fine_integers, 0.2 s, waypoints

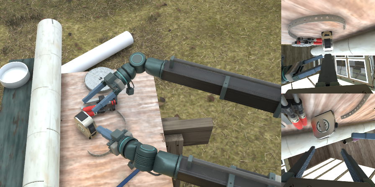R 934 35 123, 46 84 -28, -76 53 37, 80. L 861 110 103, 85 -38 -36, 40 92 -1, 0. Camera 496 651 1070, 23 -59 -77, -93 -36 0
93398,3458,12322,-6559,18656,9993,8000,86067,10974,10269,3927,19128,-2847,0

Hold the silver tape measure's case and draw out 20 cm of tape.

93390,3428,11398,-6552,18647,9996,8000,86063,10946,9198,3919,19113,-2850,49
